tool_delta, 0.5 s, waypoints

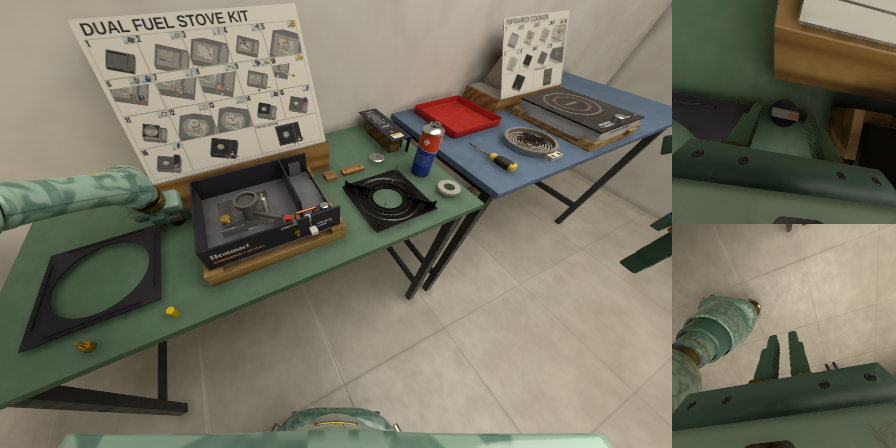R 429 288 176, 1 100 0, 94 -1 34, 14. L -473 522 461, -17 91 37, 92 1 39, 58. Base. Head 0 50. Camera 545, 0 76 64, 100 0 0

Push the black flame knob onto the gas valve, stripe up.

R500500500 L500500507500500500500 B500500500
